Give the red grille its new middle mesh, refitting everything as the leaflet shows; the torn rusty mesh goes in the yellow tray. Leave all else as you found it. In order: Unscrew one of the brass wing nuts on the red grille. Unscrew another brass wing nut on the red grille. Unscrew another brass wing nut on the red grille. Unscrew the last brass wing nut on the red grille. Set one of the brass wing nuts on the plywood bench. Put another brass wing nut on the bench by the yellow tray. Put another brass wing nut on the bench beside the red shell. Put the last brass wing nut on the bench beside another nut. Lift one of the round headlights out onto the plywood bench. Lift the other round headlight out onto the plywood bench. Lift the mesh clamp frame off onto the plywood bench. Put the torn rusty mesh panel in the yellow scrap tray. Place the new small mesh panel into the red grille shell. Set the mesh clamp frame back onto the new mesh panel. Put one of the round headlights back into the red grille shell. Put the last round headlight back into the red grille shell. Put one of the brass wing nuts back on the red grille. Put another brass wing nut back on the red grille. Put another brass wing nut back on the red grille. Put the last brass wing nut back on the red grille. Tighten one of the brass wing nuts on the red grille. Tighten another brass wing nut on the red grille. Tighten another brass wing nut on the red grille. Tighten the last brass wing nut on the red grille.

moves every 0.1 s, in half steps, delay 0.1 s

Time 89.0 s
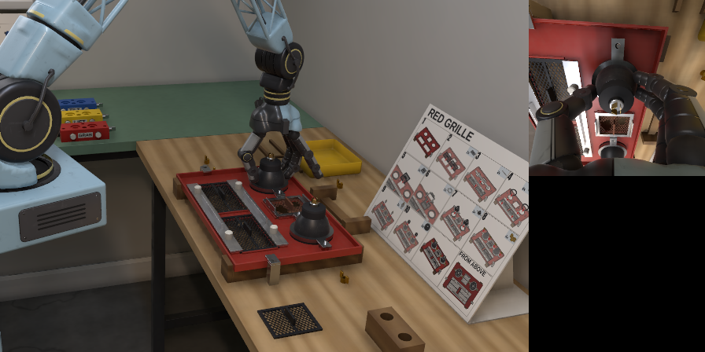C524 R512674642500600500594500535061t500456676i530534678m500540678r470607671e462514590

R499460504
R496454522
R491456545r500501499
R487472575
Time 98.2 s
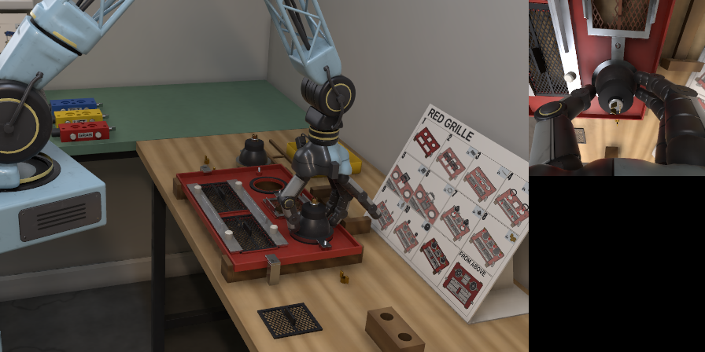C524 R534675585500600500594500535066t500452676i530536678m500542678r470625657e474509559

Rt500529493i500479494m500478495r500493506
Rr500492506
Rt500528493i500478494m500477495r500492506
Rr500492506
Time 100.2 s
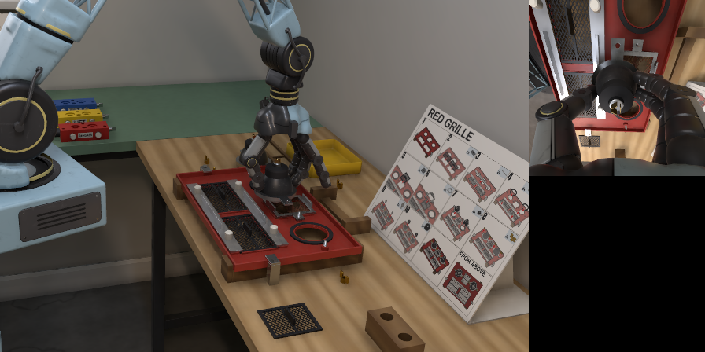C524 R512663610500600500594500535061t500456676i530533678m500540678r470599675e456500569

R435498583
R433498582
R432498584
R432498584
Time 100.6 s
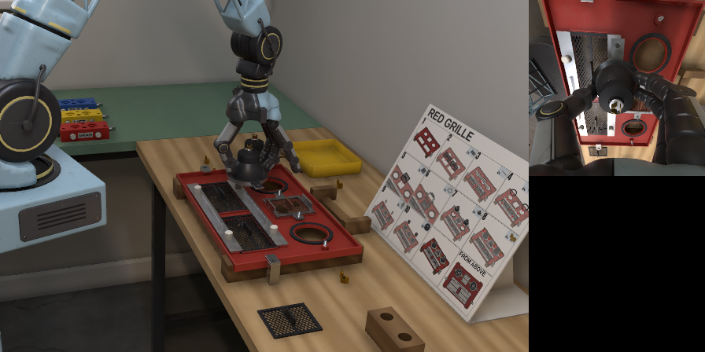C524 R497663628500600500594500535061t500456676i530533678m500540678r470599675e448500579

R435498583
R433498582
R433498582
R433498582
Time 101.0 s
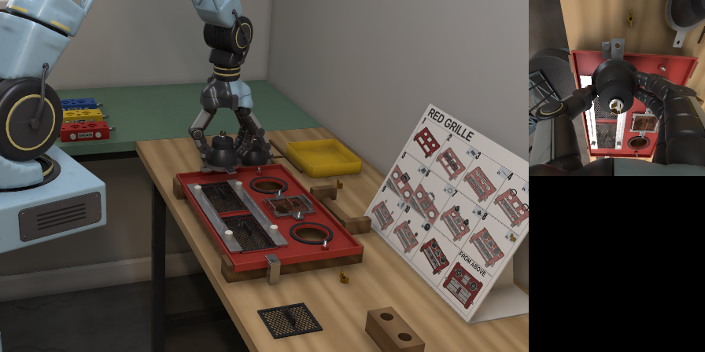C524 R482663646500600499594500535061t500456676i530533678m500540678r470599675e441502588

R433498582
R432498584
R433500582
R435510581
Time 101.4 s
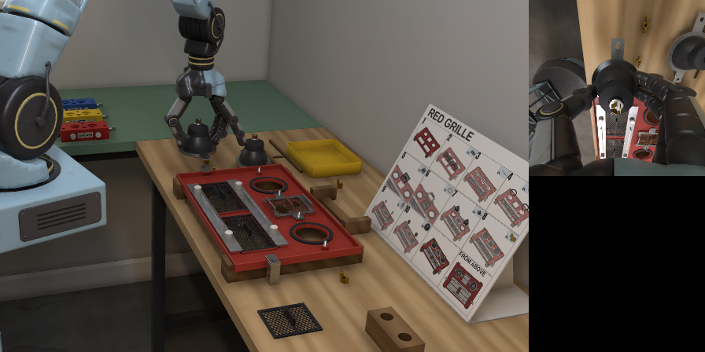C524 R466663664500600499594500535061t500456676i530533678m500540678r470599675e433504597

R443524572
R462548546
R484564519
R497556504504500501500
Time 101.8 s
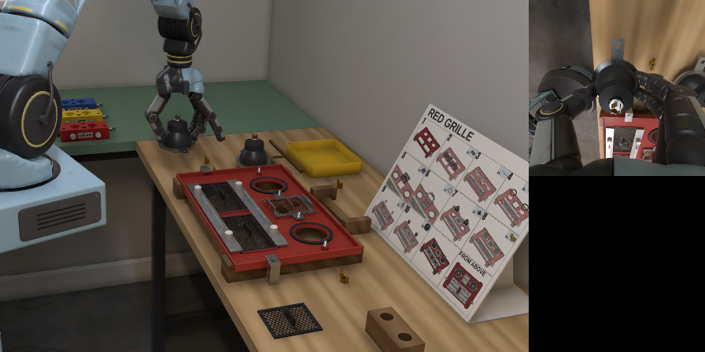C524 R454669678500600499594500535061t500456676i530533678m500540678r470599675e428511608

R500540498
R501528496
R502522498
R502510500
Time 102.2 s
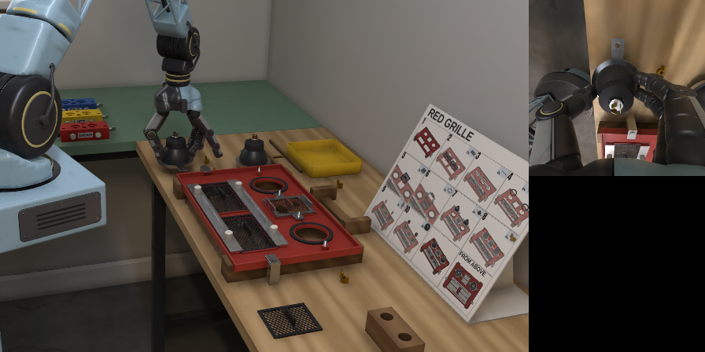C524 R453679678500600500594500535061t500456676i530533678m500540678r470599675e431516614

hold
hold
hold
R500500500t500521496i500484496m500483497
Rt500507499i500494499m500494499
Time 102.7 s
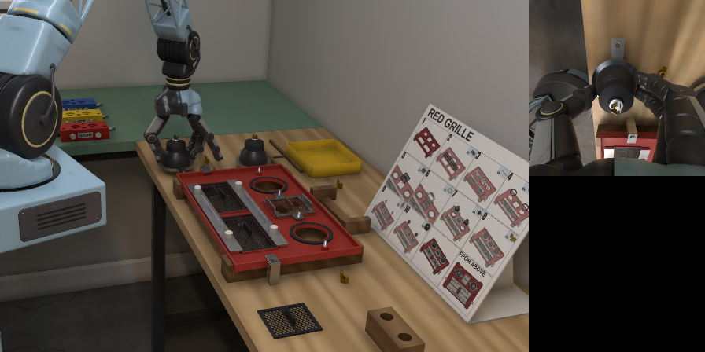C524 R454681678500600500594500535061t500456676i530533678m500540678r470599675e431517614

Rt500499500i500501500m500501500
hold
Ri500501500m500501500
Rt500499500
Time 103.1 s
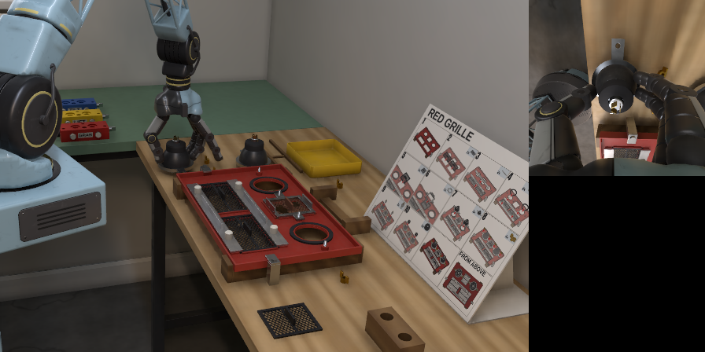C524 R454681679500600501594500535064t500454676i530535678m500541678r470599675e431517614

Rt500497500i500503500m500503500
Rt500493500i500509500m500506500r500508495
Rt500490500i500516500m500509500r500514491
Rt500493500r500519487
Rt500497500i500508500r500515489
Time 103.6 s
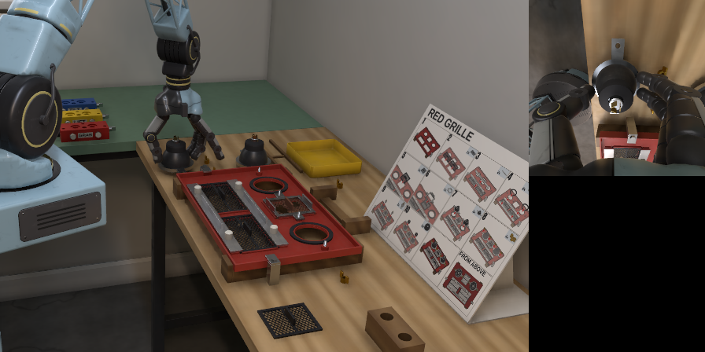C524 R454681679500600501594500535075t500448676i530544678m500547678r470606671e431517614

Rt500501500r500511491
Rr500507494
hold
hold
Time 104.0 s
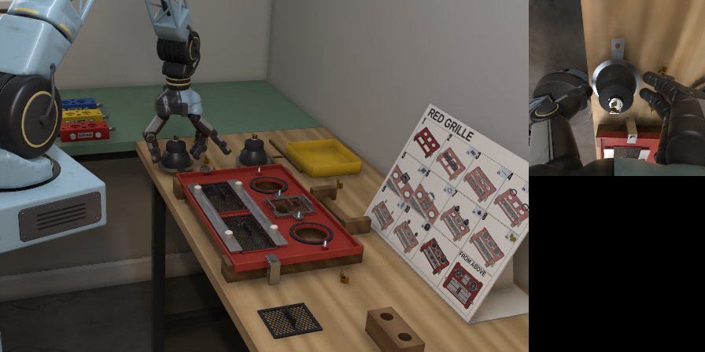C524 R454681678500600501594500535082t500446676i530551678m500551678r470622659e431517614

Rr500501499
R500494500
R500474500e501486484
R500450498
R500430498
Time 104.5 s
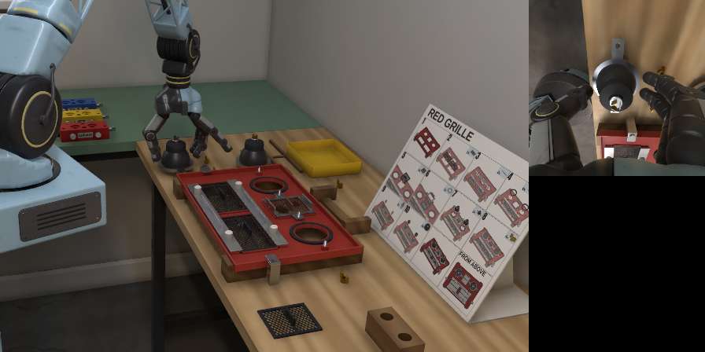C524 R454679679500600501594500535081t500446676i530551678m500551678r470624657e431516613

R503426496t500499500i500502500m500502500
R518438481t500495500i500505500m500506500
R538456463498500502500i500506500
R558480444i500504500
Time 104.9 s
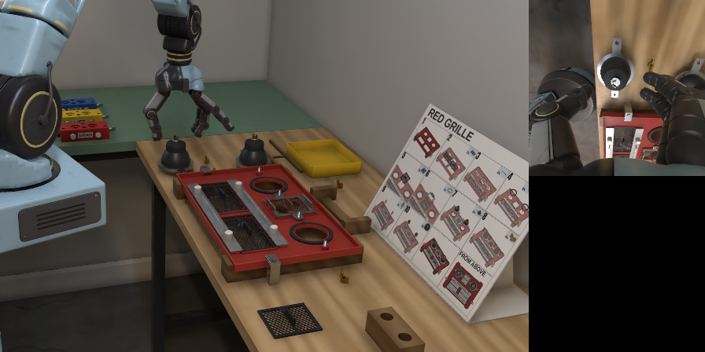C524 R455664677500600501594499535084t500445676i530553678m500553678r470624657e429507604

R569500430
R574508425
R576510423t500499500
R576510423
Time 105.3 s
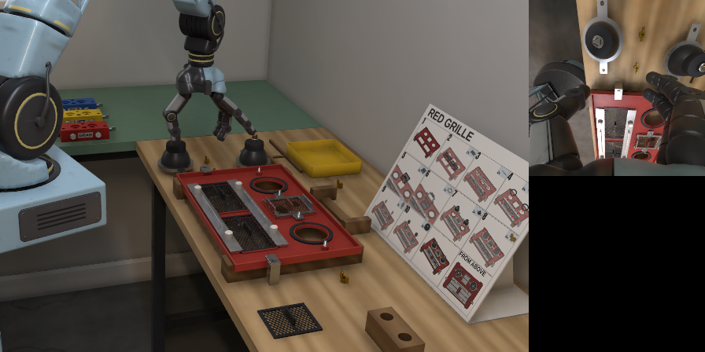C524 R470662663499600500594500535091t500442676i530557678m500556678r470624657e436504596

R576510423
R574510423
R574510425
R576510425
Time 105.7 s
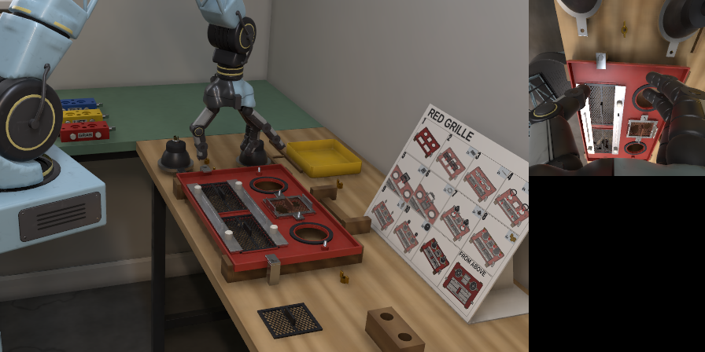C524 R487664647499600500594501535092t500441676i530557678m500556678r470624657e445504589

R576510423
R576510423
R576510425
R574508425
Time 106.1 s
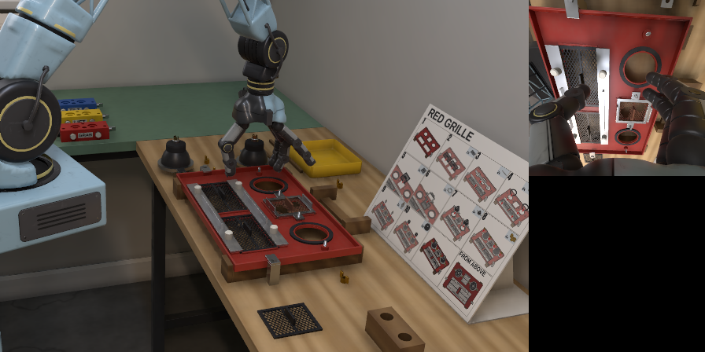C524 R504667631499600500594501535092t500441676i530557678m500556678r470624657e455505581

R572508427
R561508439
R545506456
R523502478498500498500
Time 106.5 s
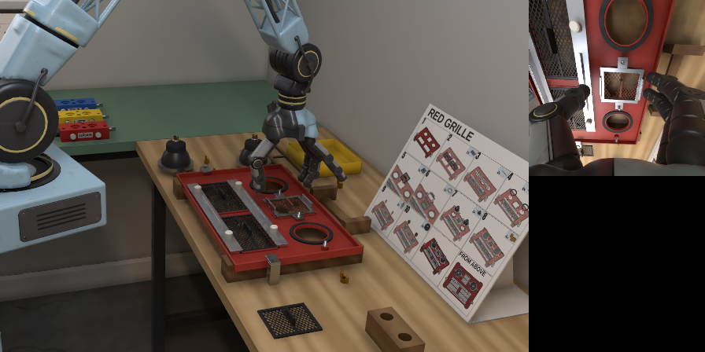C524 R520669616499600500594501535092t500441676i530557678m500556678r470624657e464507574

R505500493
hold
hold
R500514500
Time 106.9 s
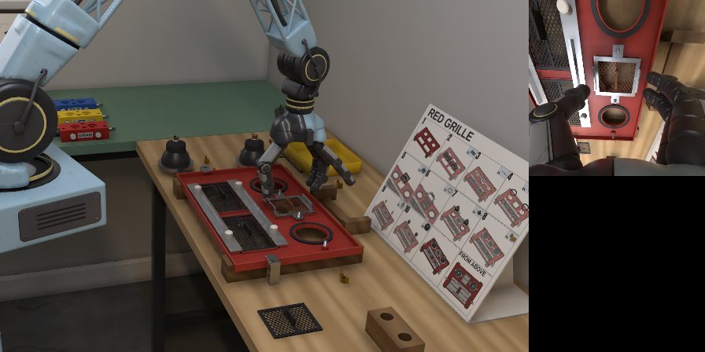C524 R523669614500600500594500535092t500441676i530557678m500556678r470624657e465508573

R500530500
R500532500
R500524500
R498520500
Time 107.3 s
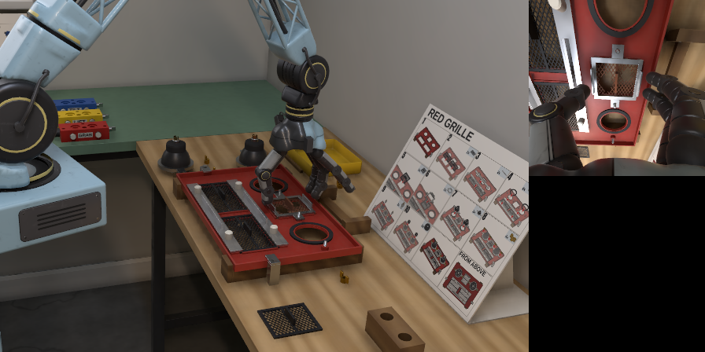C524 R523674613500600500594500535092t500441676i530557678m500556678r470624657e467510575

R500518500
R500510500
hold
hold
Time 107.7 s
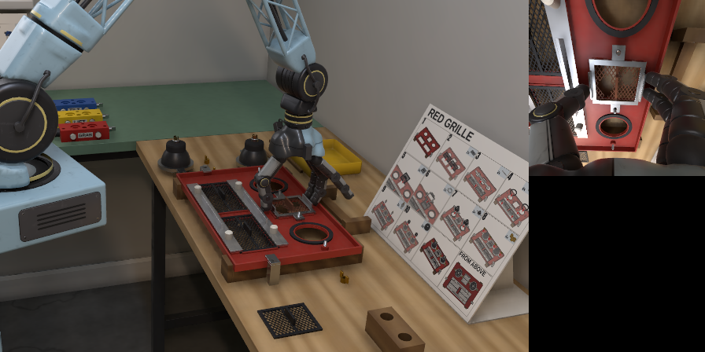C524 R523677613500600500594500535091t500441676i530556678m500556678r470624657e469512576

Rt500502500i500499500m500498500
Rt500505500i500495500m500495500
hold
Rt500499500i500500499m500499500
Rt500507500i500495500m500495500r500498502
Rt500516499i500489499m500489499r500494505
Rt500522498i500484499m500484499r500493506
Rm500484499r500492506
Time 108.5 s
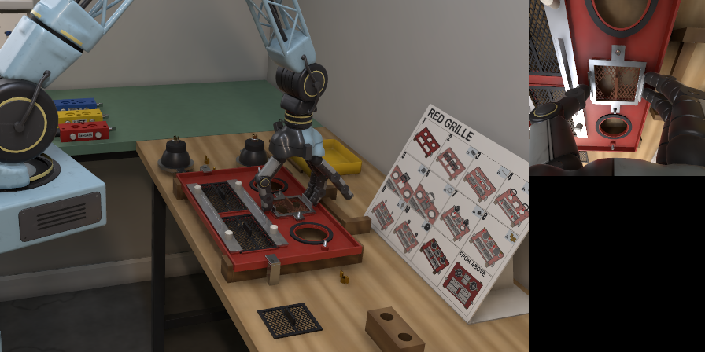C524 R523677613500600500594500535087t500443676i530553678m500554678r470622659e469512576

Rt500522498i500483499m500482499r500492506
Rr500492506
Rr500492505
Rr500492505
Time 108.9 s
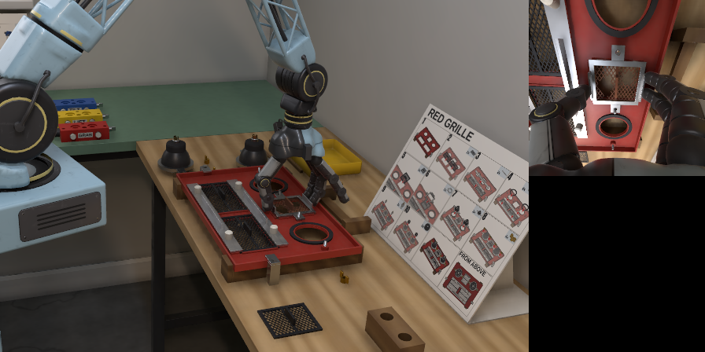C524 R523678613500600500594500535086t500444676i530553678m500553678r470613666e469512576

R500492500r500492505
R500480500r500492505
R500468500r500492504
R499460504e485480481
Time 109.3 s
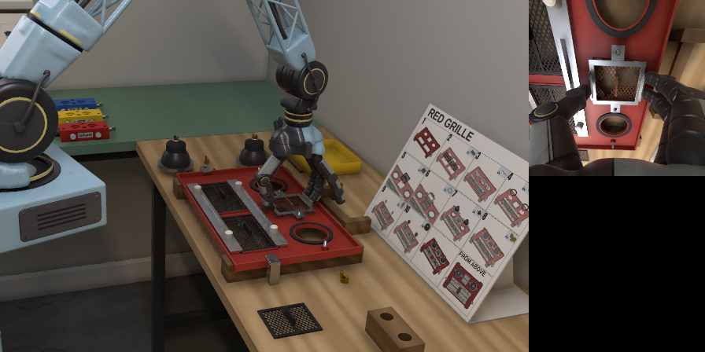C524 R523676613500600500594500535086t500444676i530553678m500553678r470603672e468511576

R488460530r500495502e478482496
R476466558
R467476583
R465482593
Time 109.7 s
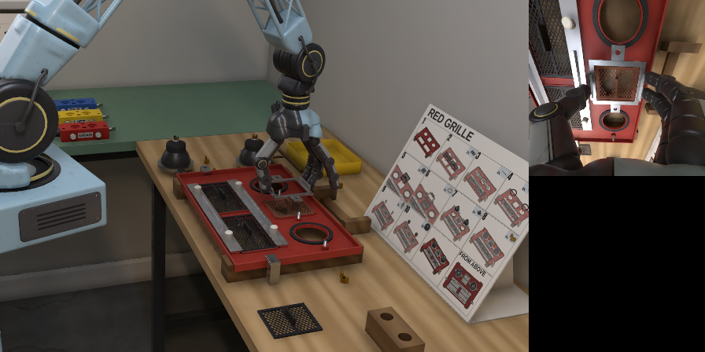C524 R520668620500600500594500535086t500444676i530553678m500553678r470596675e463507575

R465484595
R464484599
R462484597
R462486597
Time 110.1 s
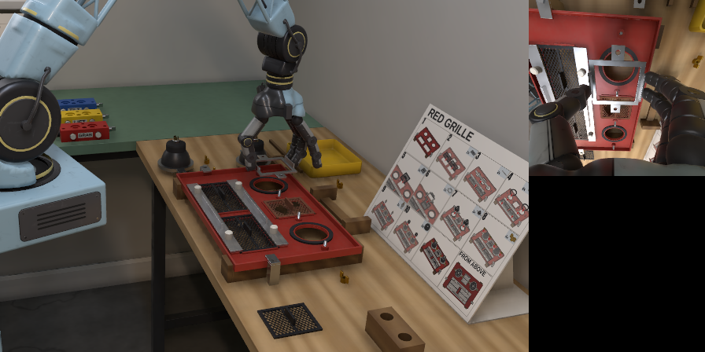C524 R512664640500600499594500535086t500444676i530553678m500553678r470596676e457508585

R462486597
R462488597
R463490595
R463494595502500500500
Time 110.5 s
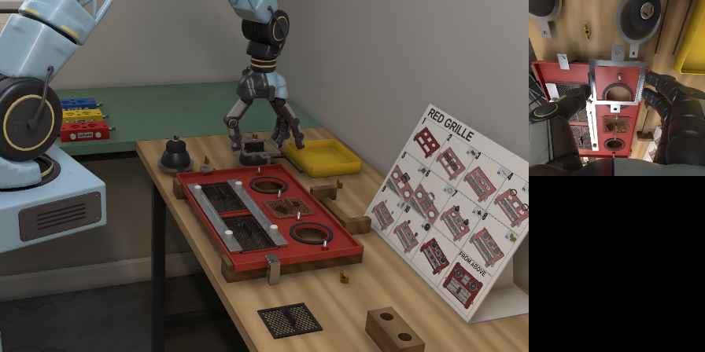C524 R503661661500600499594500535086t500444676i530553678m500553678r470596676e452511595

R462496597
R462498597
R462498598
R462500597
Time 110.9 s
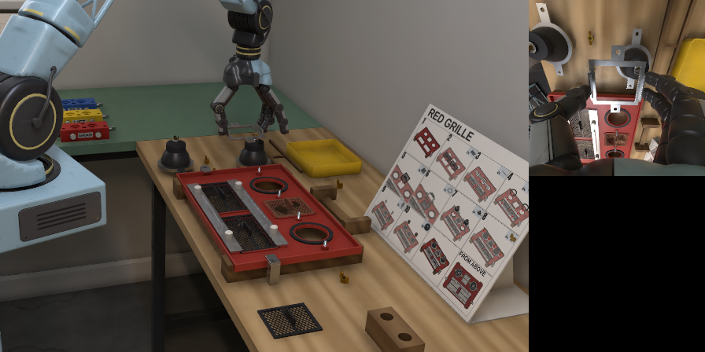C524 R494660682500600499594500535086t500444676i530553678m500553678r470596676e448517606

R463512595
R466526591
R469546584
R471562572
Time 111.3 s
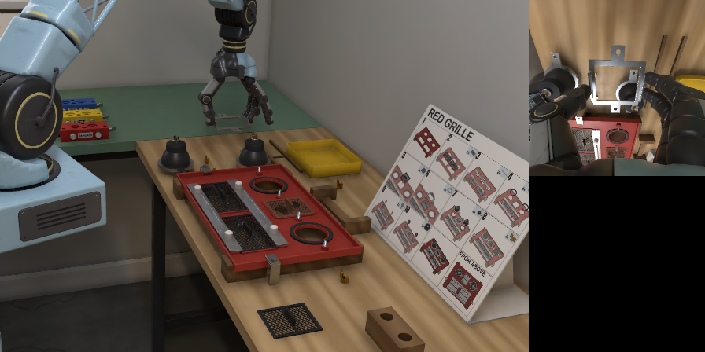C524 R485663703500600499594500535086t500444676i530553678m500553678r470596676e444527618

R475572564
R478572559
R487562536
R495548513
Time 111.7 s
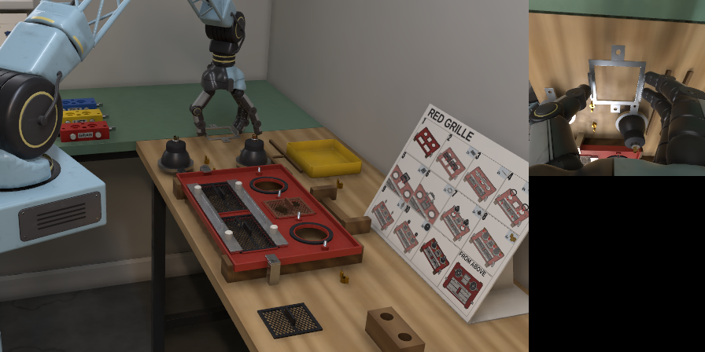C524 R479678718500600499594501535086t500444676i530553678m500553678r470596676e443542630

R502534500
R500524498
R500512500
hold
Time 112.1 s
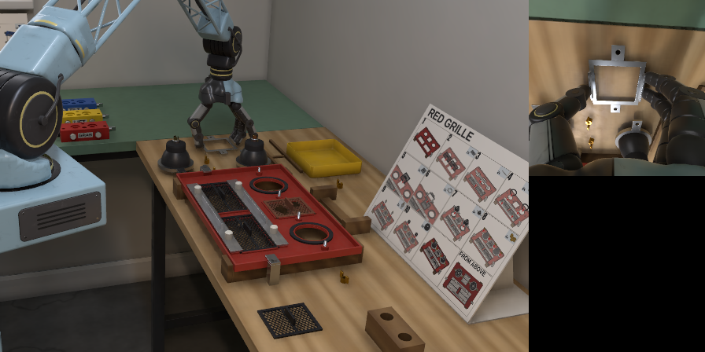C524 R478687720500600500594500535086t500444676i530553678m500553678r470596676e443548633

hold
Rt500517499i500488499m500487499
Rt500506500i500496500m500495500
Rt500499500i500501500m500501500
hold
Rt500499500m500501500
Ri500501500
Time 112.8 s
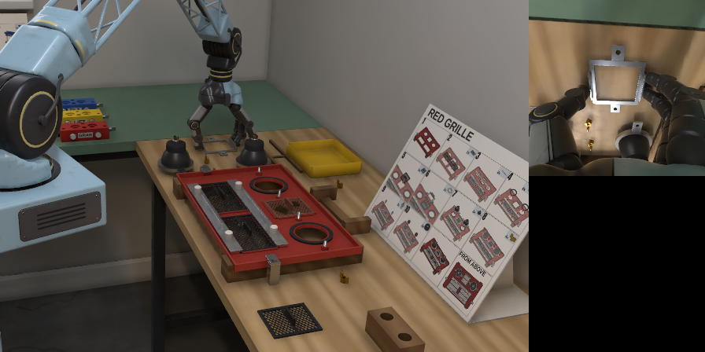C524 R478687720500600500594500535090t500442676i530554678m500555678r470596676e443548633

Rt500497500i500503500m500503500
Rt500494500i500508500m500507500r500510495
Rt500492500m500507500r500517491
Rt500495500r500517490
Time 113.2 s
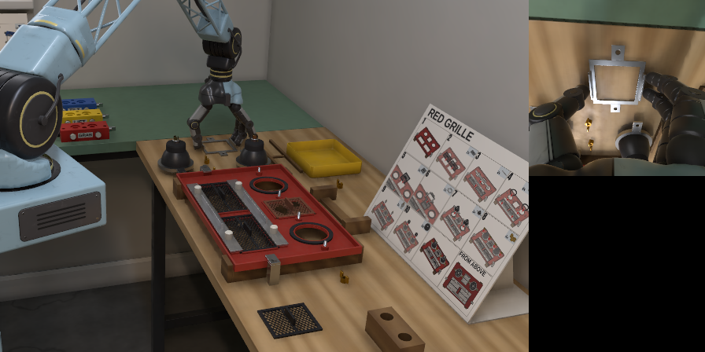C524 R478687720500600500594500535095t500439676i530558678m500558678r470598675e443548633

Rt500498500r500516489
Rr500513490
Rr500510492
hold
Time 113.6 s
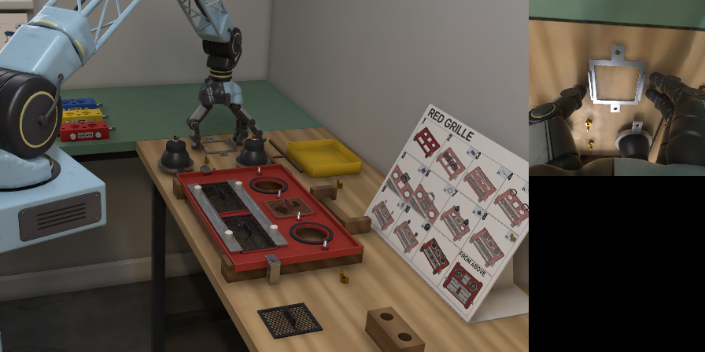C524 R478687720500600500594500535104t500435676i530562678m500562678r470619662e443548633

hold
hold
R500496500r500501499
R500482498
R500468498
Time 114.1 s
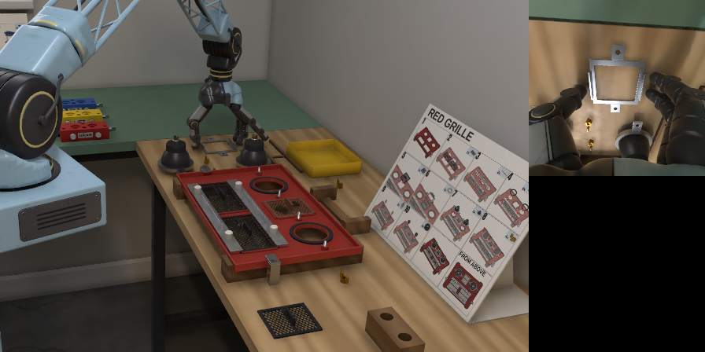C524 R478687720500600500594500535104t500435676i530562678m500562678r470624657e443548633

R500460500
R500464500
R500478500
hold
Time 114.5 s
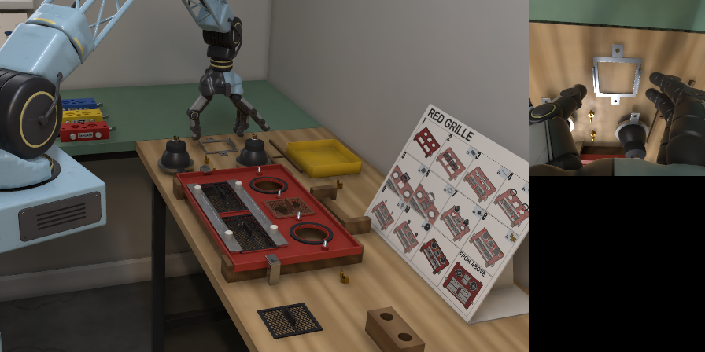C524 R478679720500600500594500535104t500435676i530562678m500562678r470625657e442543631

hold
R500500500
hold
Rt500496501i500510500m500505501
Rt500487503i500525498m500514502
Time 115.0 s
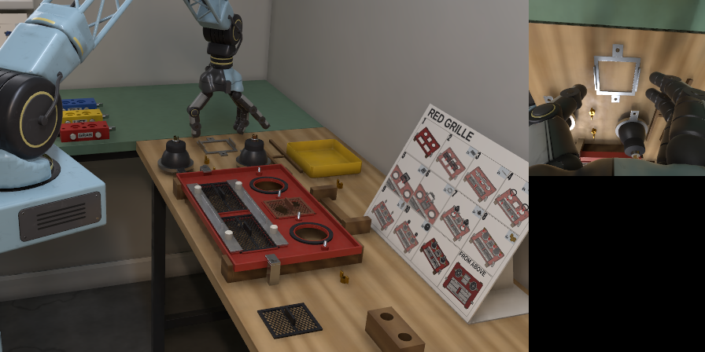C524 R478678720500600500594500535104t500435676i530563678m500562678r470625657e442543631

Rt500478502i500546489m500522501
Rt500481500i500546484m500522499
Rt500484497i500531485
Ri500515490
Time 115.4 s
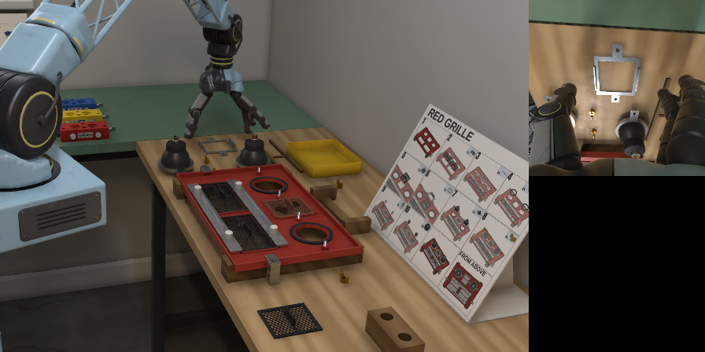C524 R478678720500600500594500535150t500414678i530613666m500588679r470625657e442543631

Ri500506495
Ri500505496
R501496496t500502500i500505495m500498500
R508486479t500506501m500495500
